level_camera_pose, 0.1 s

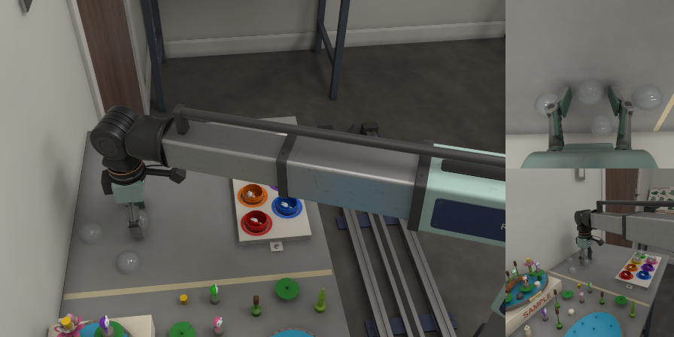R -230 845 687, 0 100 0, 11 0 -99, 62. Base. Camera 861, 0 72 70, 100 0 0
R442711422500600500511500401062 B500500500

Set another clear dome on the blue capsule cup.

R442711422500600500511500401036
